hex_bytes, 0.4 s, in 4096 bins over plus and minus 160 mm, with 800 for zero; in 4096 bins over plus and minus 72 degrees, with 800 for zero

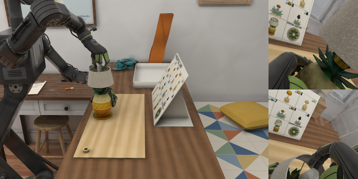R -171 372 1216, -1 100 1, 88 1 -47, 35, tips 15 22 124, 24 72 125, 6 71 125, -10 40 66, -22 39 60. L -171 560 1223, -14 34 -93, -99 0 15, 96, tips 15 11 123, 21 -104 125, 4 -101 125, -13 -100 122, -28 -98 106. Base. Camera 650, 0 38 93, 100 1 0

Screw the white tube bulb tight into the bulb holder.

80F8067FE7FA7F42D2A26800800800800800800800800800800800800800800800801800804800800800230800800800800800800800800800800800800800800800800800800
